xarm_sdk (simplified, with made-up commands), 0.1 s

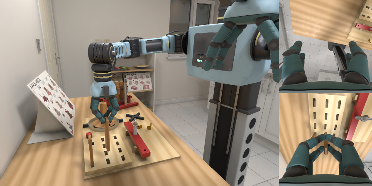R 562 -71 958, 1 0 -100, -99 13 -1, 0, tips 19 -7 130, 19 7 130, -19 12 132, -19 -10 132. L 410 294 1166, 0 0 -100, 0 -100 0, 112, tips 19 66 131, 19 -66 131, -19 -66 131, -19 66 131. Base. Camera 744 470 1212, -49 -82 -28, -86 51 0
right.set_servo_cartesian([562.3, -71.2, 958.3, -179.4, -0.1, -97.7])
right.set_gripper_position(0)
right.move_thumb(18.6, -6.5, 130.1)
right.move_index(18.6, 7.1, 130.2)
right.move_middle(-18.6, 12.2, 131.7)
right.move_ring(-18.6, -9.7, 131.8)
left.set_servo_cartesian([409.6, 293.6, 1166.2, 179.9, 0.1, 0.0])
left.set_gripper_position(850)
left.move_thumb(18.6, 66.1, 131.0)
left.move_index(18.6, -66.1, 131.1)
left.move_middle(-18.6, -66.1, 131.1)
left.move_ring(-18.6, 66.1, 131.0)
base.move(0.0, 0.0, 0.0)

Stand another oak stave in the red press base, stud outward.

right.set_servo_cartesian([535.6, -142.3, 998.8, -179.8, 0.1, -84.2])
right.move_thumb(18.6, -5.6, 129.4)
right.move_index(18.6, 5.9, 129.1)
right.move_middle(-18.6, 5.1, 129.2)
right.move_ring(-18.6, -2.0, 128.6)
left.set_servo_cartesian([409.3, 292.2, 1166.7, 180.0, 0.1, 0.0])
base.move(-0.2, -0.1, 0.0)
